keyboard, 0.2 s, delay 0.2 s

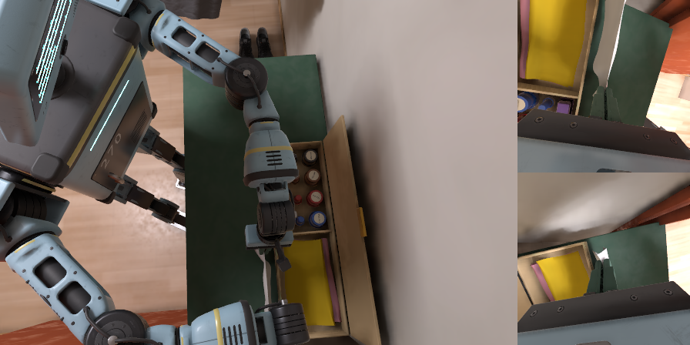R 33 881 -166, -12 97 -23, -99 -14 -8, 2. L 14 884 30, -11 95 -30, -99 -14 -8, 2. Base. Camera 1039, 0 96 27, 100 0 0

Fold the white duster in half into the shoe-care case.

R> d8 f2 i1 l3 x2 L> d7 f2 w1 l3 x2
